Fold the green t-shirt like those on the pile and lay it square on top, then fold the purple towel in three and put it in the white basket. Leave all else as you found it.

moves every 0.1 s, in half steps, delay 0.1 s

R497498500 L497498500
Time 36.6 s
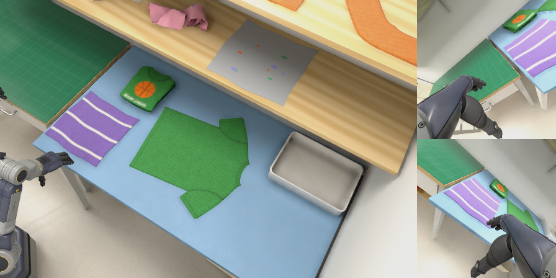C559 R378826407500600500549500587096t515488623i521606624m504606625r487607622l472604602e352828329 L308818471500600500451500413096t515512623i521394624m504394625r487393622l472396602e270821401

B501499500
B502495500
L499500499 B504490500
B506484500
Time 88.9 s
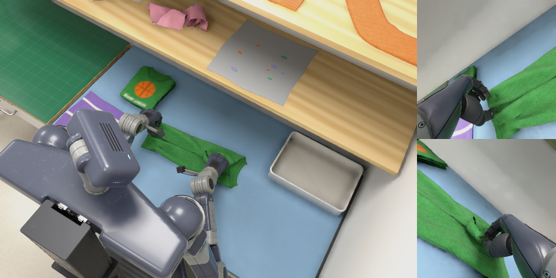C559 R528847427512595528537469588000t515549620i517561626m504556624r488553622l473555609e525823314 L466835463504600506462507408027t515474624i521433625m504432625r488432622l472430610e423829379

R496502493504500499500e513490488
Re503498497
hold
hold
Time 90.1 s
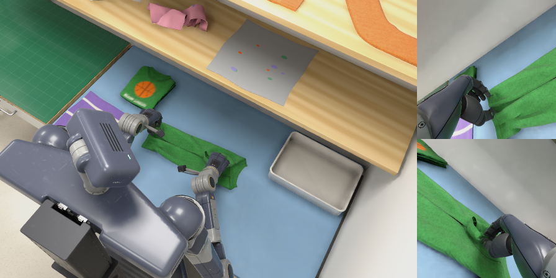C559 R529848429511596526538472588000t515549620i517561626m504556624r488553622l473555609e528823317 L466835463504600506462507408027t515474624i521433625m504432625r488432622l472430610e423830379

R504502513493500504500
R504502513493498504500
R501500513494498503500
R502500511494500503500
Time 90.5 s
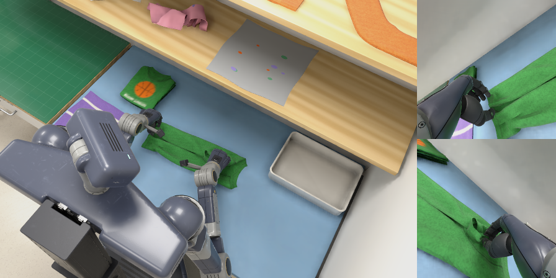C559 R529849432508598520538479590000t515549620i517561626m504556624r488553622l473555609e527825323 L466835463504600506462507408027t515474624i521433625m504432625r488432622l472430610e423830379

R502500511494500503500
R501500510494500503500e505500523
R501500507496500501500
R500500506496500501500
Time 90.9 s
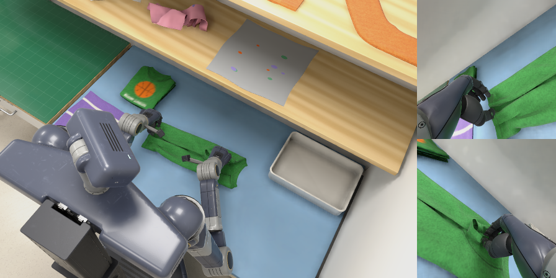C559 R530849435506599515538484591000t515549620i517561626m504556624r488553622l473555609e528825328 L466835463504600506462507408027t515474624i521433625m504432625r488432622l472430610e423830379

hold
R500498500
hold
hold
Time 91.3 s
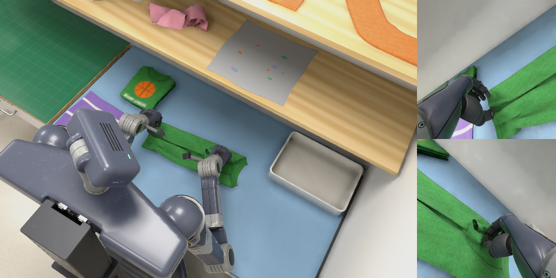C559 R530849435505599513538486591000t515549620i517561626m504556624r488553622l473555609e529824330 L466835463504600506462507408027t515474624i521433625m504432625r488432622l472430610e423829379

hold
R503502506494500503500
R506502513490500504500
R509500516489500502500
R508498515490500504500
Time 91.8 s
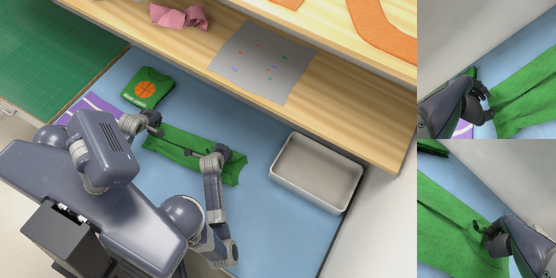C559 R531850437503600508538491592000t515549620i517561626m504556624r488553622l473555609e533823333 L466835463504600506462507408027t515474624i521433625m504432625r488432622l472430610e423829379

R505498512490500504500
R504498510493500504500
R503498506496500501500
R503500503497502500500m501494497
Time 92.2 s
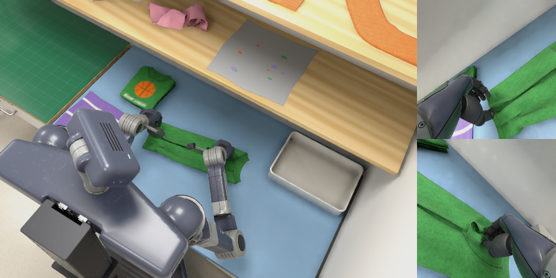C559 R532850440500600501538499592000t515549620i517561626m504556624r488553622l473555609e538820340 L466835463504600506462507408027t515474624i521433625m504432625r488432622l472430610e423829379

R500500503t503513493i503482493m501498498r500504500l499503501
R501498501499500501500t501493502i503496498m501506501r500509500l499508501
R500498500t499479504i502505499m500511501r500512500l500512500
Rt498477504i500507499m500512502r500511500
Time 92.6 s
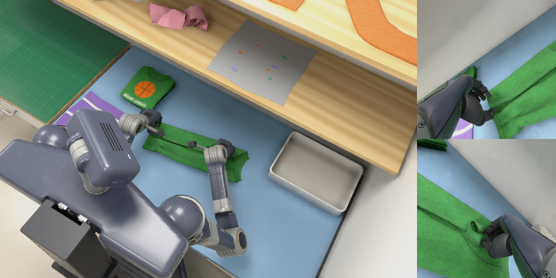C559 R533849440500600500539500592000t517545621i521561625m504559624r488559622l472560610e539819342 L466835463504600506462507408027t515474624i521433625m504432625r488432622l472430610e423830379

Rt498481502r500507500l501507500
Rt499493501m500503501
Rt500499500
Ri500500501m500499500
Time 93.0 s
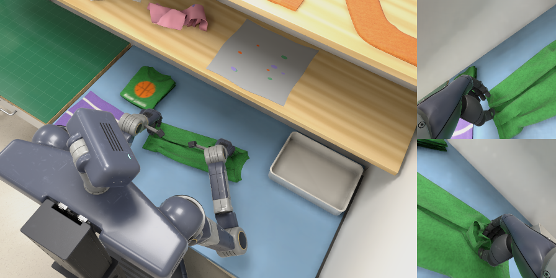C559 R533850440500600500539500592029t515525624i521568625m504568626r487568622l473569610e539819342 L466835463504600506462507408027t515474624i521433625m504432625r488432622l472430610e423830379

hold
Rt500501500
hold
R500498500
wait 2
R499496499501498499500
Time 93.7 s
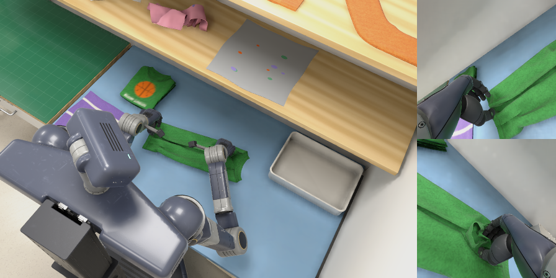C559 R533849441500600500539500592026t515526624i521568626m504567625r487568622l473569610e539819342 L466835463504600506462507408027t515474624i521433625m504432625r488432622l472430610e423829379

R499490499
R500484497500496500500
R502480496500494500500
R503474494500492500500
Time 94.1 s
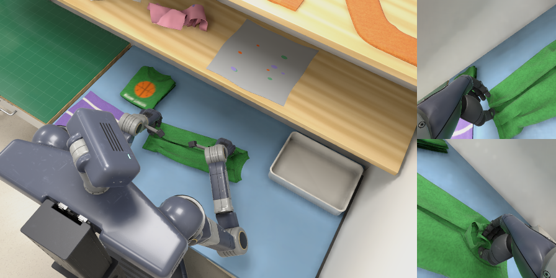C559 R533848440500600500537500593026t515526624i521568626m504567625r487568622l473569610e540818342 L466835463504600506462507408027t515474624i521433625m504432625r488432622l472430610e423829379

R503470494500490500500
R503466492500490500500
R503462492500488500500
R503462492500486500500
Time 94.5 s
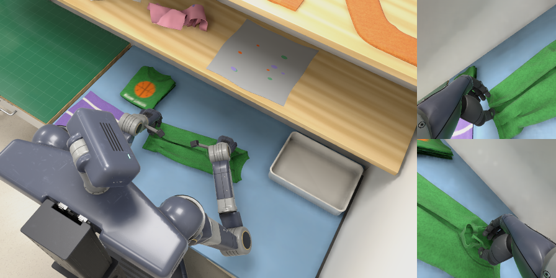C559 R534841439500600500531500595026t515526624i521568626m504567625r487568622l473569610e543816342 L466835463504600506462507408027t515474624i521433625m504432625r488432622l472430610e423830379

R505462493500488500500
R502476496500492500500
hold
R499498499
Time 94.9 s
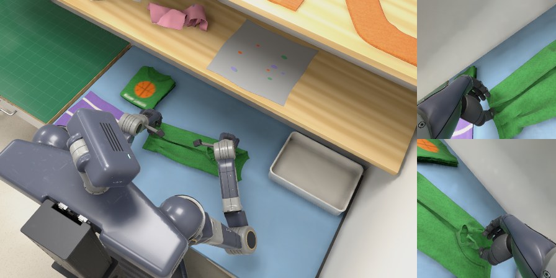C559 R535834438501600500522500598026t515526624i521568626m504567625r487568622l473569610e546813342 L466835463504600506462507408027t515474624i521433625m504432625r488432622l472430610e423829379

R499498499
R497498500t500496501i500504500m500505500r500504500l500505500
R489500502500502500500t500487501i500512500m500513500r500512500l500513500
R483500505500506500500t500488500r500512500
R478500509500506500500e502496517
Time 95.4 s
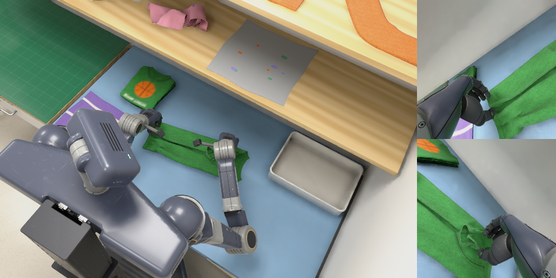C559 R534834438500600500523500597036t515521625i521573626m504573625r487573622l473575610e546813343 L466835463504600506462507408027t515474624i521433625m504432625r488432622l472430610e423829379

R475502512500506500500
R473504511500508500500
R474506510500508500500
R478508509500508500500
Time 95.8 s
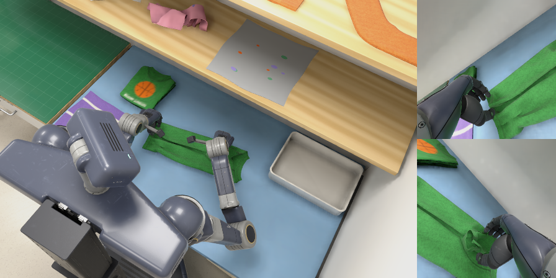C559 R529835441500600500528500596051t515514624i521580626m504580625r487581622l473582610e546813347 L466835463504600506462507408027t515474624i521433625m504432625r488432622l472430610e423830379

R480510508500508500500
R481512506500508500500
R484516506500510500500
R488520505500510500500
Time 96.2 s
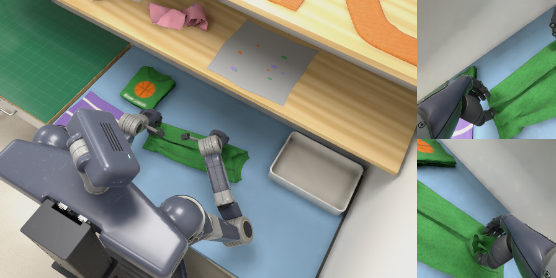C559 R525837443500600500534500594051t515514624i521580626m504580625r487581622l473582610e543814350 L466835463504600506462507408027t515474624i521433625m504432625r488432622l472430610e423830379

R491526502500508500500
R493526501
R497524500
R499524499
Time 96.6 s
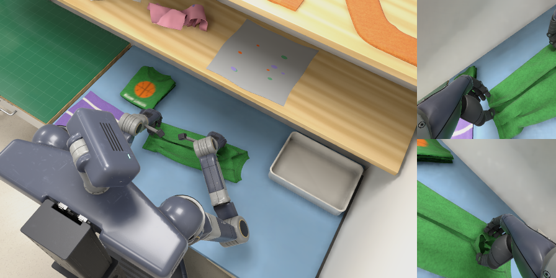C559 R523843444500600500539500592051t515514624i521580626m504580625r487581622l473582610e540817350 L466835463504600506462507408027t515474624i521433625m504432625r488432622l472430610e423830379

R499520499e499502493
R499510499
hold
R499500499
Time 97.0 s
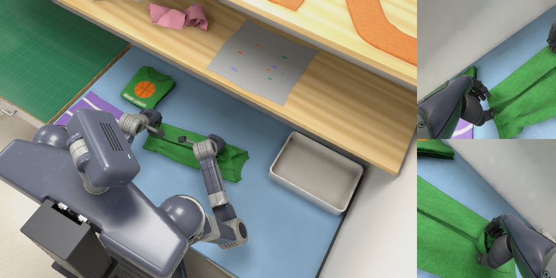C559 R523847444500600500539500592051t515514624i521580626m504580625r487581622l473582610e540817349 L466835463504600506462507408027t515474624i521433625m504432625r488432622l472430610e423829379

Rt500503500i500497500m500497500r500497500l500498500
Rt500506500m500498500r500493500l500494500
Rt500502500m500498500r500498500l500499500
Rm500499500l500500499
Rt500502500i500497500m500496500r500499500l500498499
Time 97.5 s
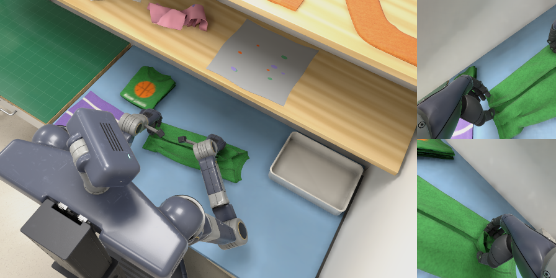C559 R523847444500600500539500592045t515517624i521577626m504578625r487577622l473579610e540817348 L466835463504600506462507408027t515474624i521433625m504432625r488432622l472430610e423830379

Rt501506499i500495499m500498499r500494500l500494500
Rt500503500i500498500m500497500r500497500l500498500
Rt500507499i500495499m500498500r500494500l500495500
Rt501511499i500493499m500496500l500496500
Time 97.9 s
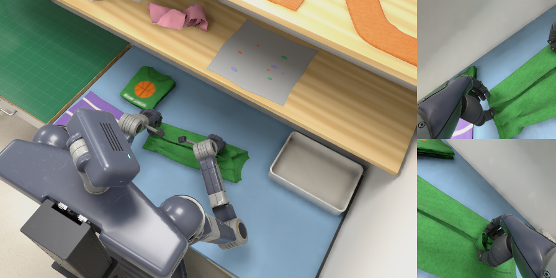C559 R523847444500600500539500592038t515521624i521573625m504575625r487573622l473575609e540817348 L466835463504600506462507408027t515474624i521433625m504432625r488432622l472430610e423830379

Rt502521495i500487497m500493498r500495500l500495500
Rt503528491i500484496m500490498r500496500l500496500
Rt502524491i500486496m500490498r500495500l500495500
Rt501516493i500489497m500492498r500494500l500494500
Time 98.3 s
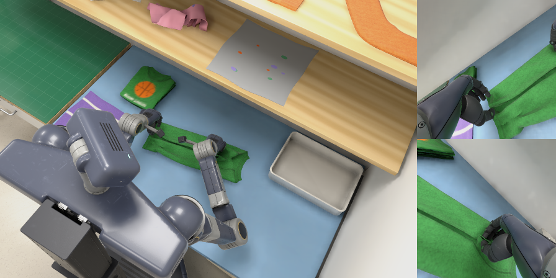C559 R523847444500600500539500592002t517545618i521558622m504566623r487567622l472569609e540817348 L466835463504600506462507408027t515474624i521433625m504432625r488432622l472430610e423830379

Rt501509496m500494499r500494500l500494500
Rt501508497m500496500r500495500l500495500
Ri499489497m500497500r500496500l500496500
Rt501511495i499487496m500497500r500497500l500497500
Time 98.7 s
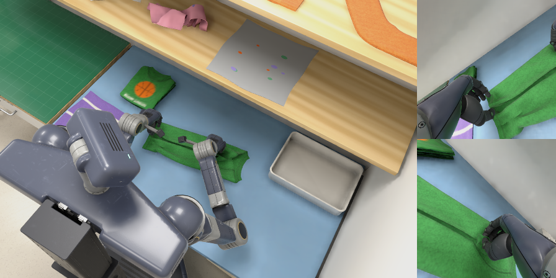C559 R523847444500600500539500592000t517548618i521559623m504558622r487560622l472562609e540817348 L466835463504600506462507408027t515474624i521433625m504432625r488432622l472430610e423830379

Rt502516492i499483494m500495499r500497500l500497500
Rt502518491i499483494m500495499r500497500l500497500
Rt503519490i499482493m500495498r500497500l500497500
Rt503519490i499481493m500495499r500497500l500497500
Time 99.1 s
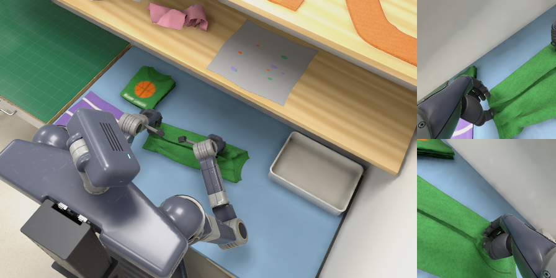C559 R523847444500600500539500592000t516548619i521558625m504555623r487556622l472558609e540817348 L466835463504600506462507408027t515474624i521433625m504432625r488432622l472430610e423830379

Rt503520489i498481492m501494498r500497500l500497500
Ri496481492m501494498r500497500
Rt503520489i496481491m501493497r500497500l501498500
Ri501479491
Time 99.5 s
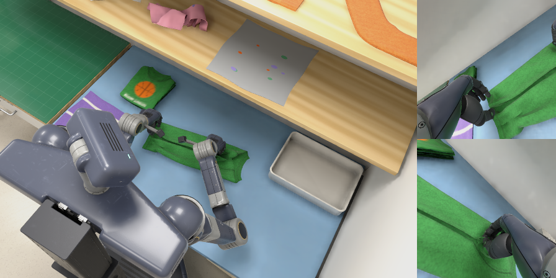C559 R523847444500600500539500592000t515550618i518558625m504555624r487553622l472555609e540817348 L466835463504600506462507408027t515474624i521433625m504432625r488432622l472430610e423830379

hold
Ri497478491m500492497l500498500
Ri501477490
Rt503520489i500476490r500499500
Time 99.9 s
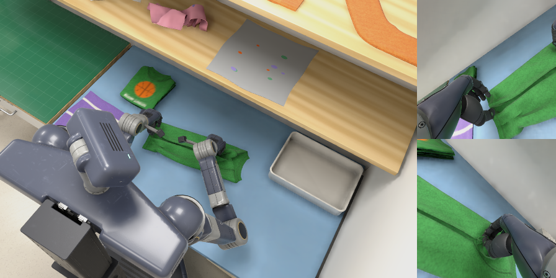C559 R523847444500600500539500592000t518551619i522558626m504553624r487551622l473553609e540817348 L466835463504600506462507408027t515474624i521433625m504432625r488432622l472430610e423830379

Rm500494497r500498500l500499500
hold
Rt503521488i499476489m501493497l500499500
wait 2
R497500494506500497500
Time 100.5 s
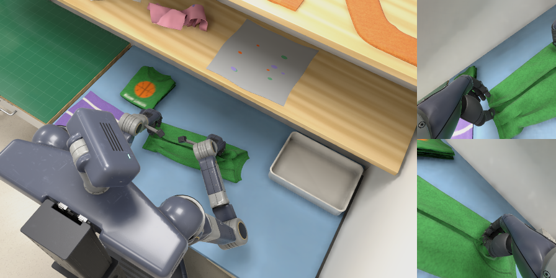C559 R523847444500600500539500592000t516551619i520558626m504552624r487549622l472551609e540817348 L466835463504600506462507408027t515474624i521433625m504432625r488432622l472430610e423830379

R496500490510500496500i500475489r500499500
R492498485512500495500
R492498485515500492500
R491498484517500492500t503522487l500499500
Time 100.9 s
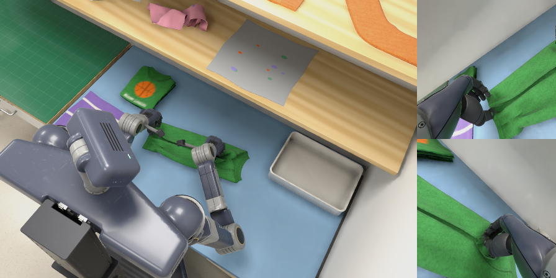C559 R523847442502600506539494592000t516551619i520558626m504552624r487549622l472551609e537820344 L466835463504600506462507408027t515474624i521433625m504432625r488432622l472430610e423830379

R491500484517500492500
R491500481517500492500
R491502481519500491500e461516449
R491502484519500491500
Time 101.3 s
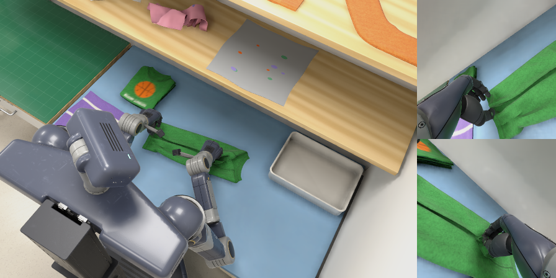C559 R521847440508598519538480590000t516551620i520558626m504552624r487549622l472550609e528825333 L466835463504600506462507408027t515474624i521433625m504432625r488432622l472430610e423829379

R491504484517500492500
R492506485516500494500i499474489
R492508485514500495500
R491508487512500495500t503522487m501492496
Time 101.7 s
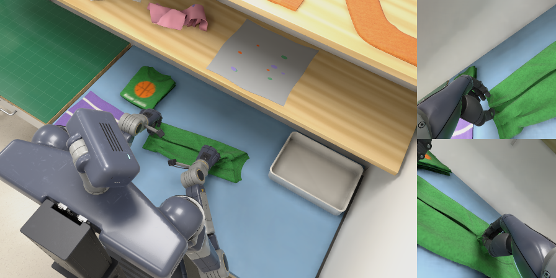C559 R520848437514594532537465586000t517551620i521558627m504552624r487549622l472550609e525826323 L466835463504600506462507408027t515474624i521433625m504432625r488432622l472430610e423829379

R493506490510500496500r500499500e505494479
R496504493506500497500e499498487
Rl500499500
hold
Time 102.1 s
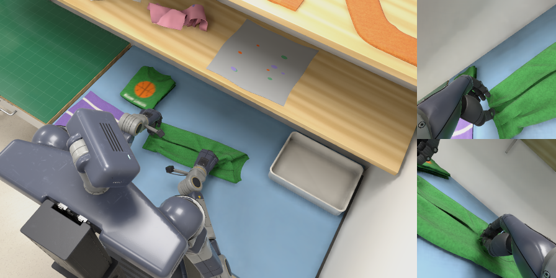C559 R519849435517591539535457583000t517551620i523557627m504552624r487548622l472550609e527824319 L466836463504600506462507408027t515474624i521433625m504432625r488432622l472430610e423830379

hold
hold
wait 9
Ri496477490 L487496501499504501500
Rt502516491i496480491m500495497r500502500l500503500 L474492502499508501500
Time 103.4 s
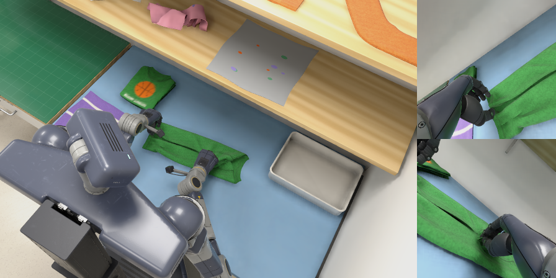C559 R519849435517591539535458583000t517551620i523557627m504552624r487548622l472549609e527824319 L466835463503600506461507408027t515474624i521433625m504432625r488432622l472430610e423830379

R499498501499498501500t500498500i498494496m500505500r500508500l499510501 L467490503499508501500
R499496501497498503500t499479504i500509499m500513501r500517500l499517501 L464490503497510503500
R499496499496500501500t499474505i501513500m501514501r500513500l500517500 L462488502497512503500
R499496499496500501500t499473504i500510499m501512501r501508499 L457488504497512503500
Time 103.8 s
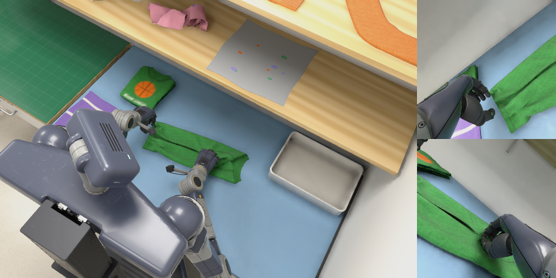C559 R519849435515591537535460584005t516541622i521561626m504561625r487560622l471562610e527824319 L459833464502600504455505411027t515474624i521433625m504432625r488432622l472430610e423830381

R497494500496500501500t500489501i500504499m500505500r500506499l501505499 L453488505497512503500
R497494500496500501500t500498500i500499499r500505500 L452488503497514503500
R499492499494498503500 L449488503497514503500
R499488499493496504500t500503500i500501500r500499500l500498500 L447490505499514501500
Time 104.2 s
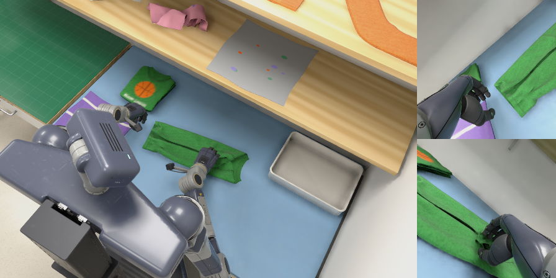C559 R519848435514593534536463586028t515525624i521568625m504568625r487568621l472570609e526825321 L448831465500600502446502416027t515474624i521433625m504432625r488432622l472430610e426829384

R497486497491494502500t500506499i500499500m500499500r500496500l500496500 L446492503497516500500e527490530
R496482496490492504500t501510498i499497499m500498499 L443494503499516501500
R496480496488492505500t500498500i500499500m500500501r500502500l500502500 L443496503499516501500
R493480495487490504500t500491501i500504501m500505501r500507500l500508500e500504521 L442498502499516501500
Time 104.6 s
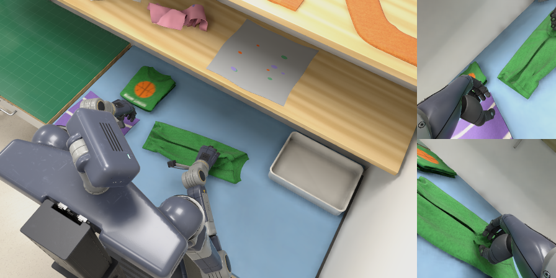C559 R518845435509596528532471590019t516532623i521566625m504567624r488565622l472567609e527825323 L436829466500600501436501423027t515474624i521433625m504432625r488432622l472430610e431827390

R493480498487488504500i500505501r500507500l500507500 L442500502500516500500
R494480500490488504500t500494501i500504500m500504500r500505500l500505500 L442500502500516500500
R496484501491488502500t500496501i500503500m500503500r500504500l500503500 L448500502499516501500
R494486503493488501500t500497500 L453498502500514500500e483498537
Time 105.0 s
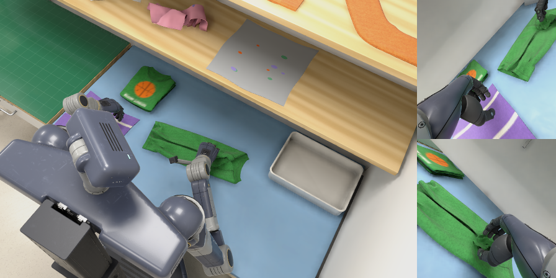C559 R517841434505598520525480595035t515522624i521571625m504572626r487572622l472575609e529825328 L424829466500600501427500432027t515474624i521433625m504432625r488432622l472430610e432826399

R493488504493488501500t500496500i500504500m500503500r500503500l500503500 L456498502501512501500e442512520
R491488505493488501500e520490522 L462500500501510501500e415522505
R491490505494488500500e519490524 L465502497500508500500e415518496
R490490507496490501500 L466502496499508499500e425510498
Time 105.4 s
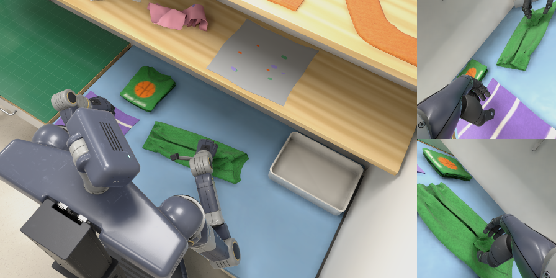C559 R515839436502599515516485598042t515518625i521576625m504575626r487576622l472578609e534822333 L415829467499600501421500439027t515474624i521433625m504432625r488432622l472430610e421828404

R490488509496488501500 L466502498499510499500e432506500
R488488511494486500500 L465502500500510500500e436502498
R485488513493482501500 L463500498500510500500e438500497
R481488518492478500500 L459500497500512500500e438496497
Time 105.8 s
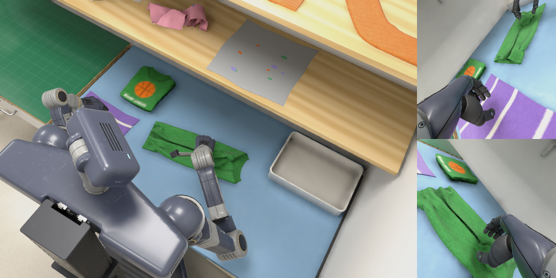C559 R512837438501599510506490599043t515518625i521576625m504576626r487576622l472578609e539819339 L408830467500600500417500445027t515474624i521433625m504432625r488432622l472430610e406829404

R479486522492476500500 L455502498500512500500e441494497
R476486524492474500500 L458502498500510500500e449494498
R475486526492472500500 L462502497500510500500e455492498
R473486530493470501500 L468502497500510500500e462492497
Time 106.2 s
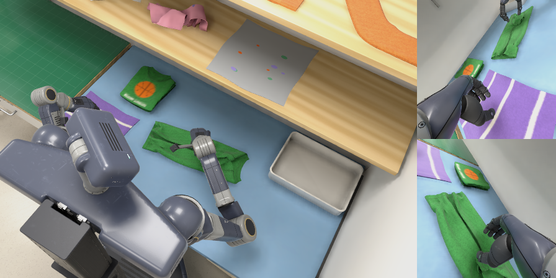C559 R507834443500600503486497599043t515518625i521576625m504576626r487576622l472578609e546812350 L399830467500600500412500452027t515474624i521433625m504432625r488432622l472430610e393828403

R478486526494474500500 L473500497e472494499
R488492511 L487500498500502500500e486498499
hold
R500498497501500501500 L500498497
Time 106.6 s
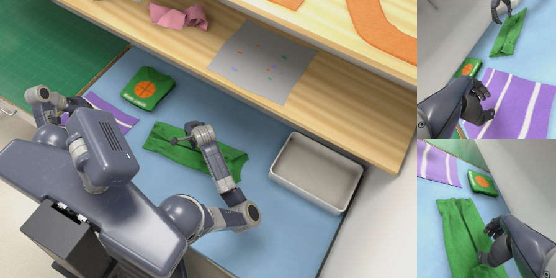C559 R503832447500600499472501596043t515518625i521576625m504576626r487576622l472578609e549806359 L394831467500600500410500456027t515474624i521433625m504432625r488432622l472430610e387827403

hold
hold
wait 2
R503500497
L503498497
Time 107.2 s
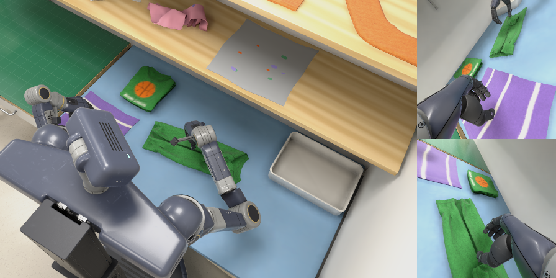C559 R503832447500600500472500596043t515518625i521576625m504576626r487576622l472578609e549806359 L394831467500600500410500456027t515474624i521433625m504432625r488432622l472430610e387827403

hold
hold
hold
R487498504500492500500
R473498509500482500500
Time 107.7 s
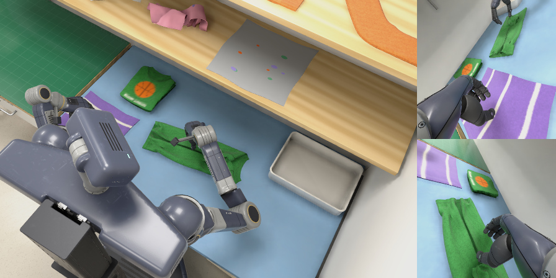C559 R504832447500600500472500596043t515518625i521576625m504576626r487576622l472578609e549806359 L395831467500600500410500456027t515474624i521433625m504432625r488432622l472430610e387827403

R465500513500476500500
R462502515500474500500
R458500516501472501500
R455500516501470501500
